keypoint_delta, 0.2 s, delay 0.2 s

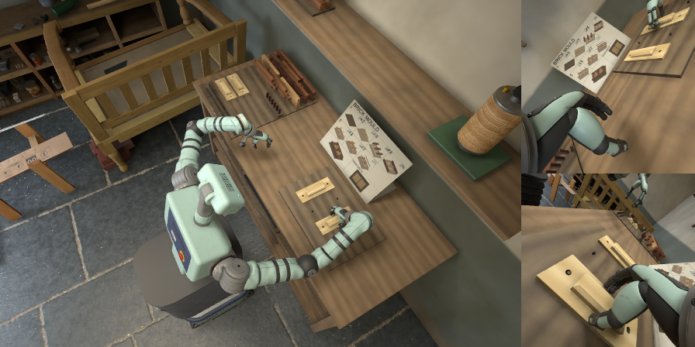R 351 1348 527, -2 100 0, -46 -1 89, 48, tips 13 9 104, 18 69 106, 3 69 105. L 5 1245 867, 1 100 0, -99 0 -15, 47, tips 12 -9 105, 18 -69 105, 3 -69 105. Base. Camera 1388, 0 87 50, 100 0 0

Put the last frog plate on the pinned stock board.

R500462500502500496498500504t500499500i500500500m500500500 L500500500t500500500i500500500 B500500500
